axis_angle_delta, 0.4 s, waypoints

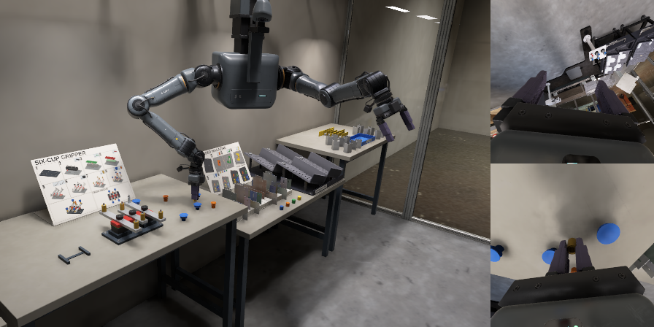R 150 -302 895, 3 -2 -100, -87 50 -4, 17. L 807 307 1357, 43 36 -83, -9 93 36, 94. Base. Camera 1877 -743 1658, -88 36 -31, 36 93 5

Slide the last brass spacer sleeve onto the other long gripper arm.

right position: 3.0 -14.8 5.2; rotation: -0.52 -0.86 -0.01 5.4; gripper: 0.0
left position: 0.0 0.0 0.0
base: 0.0 0.0 0.0
